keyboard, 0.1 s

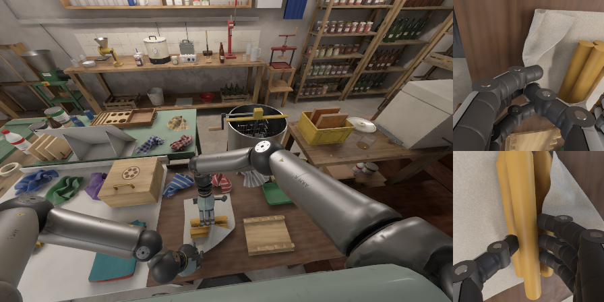R -86 753 264, 5 91 -41, 9 -41 -91, 18, tips 0 -19 144, 23 17 147, 0 17 146, -23 17 146. L -124 749 115, 19 95 25, -16 -22 96, 0, tips 0 5 145, 23 5 144, 0 -10 150, -23 5 144. Base. Camera 817, 0 73 69, 100 0 0

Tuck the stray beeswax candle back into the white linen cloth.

R> f1 s1 x14
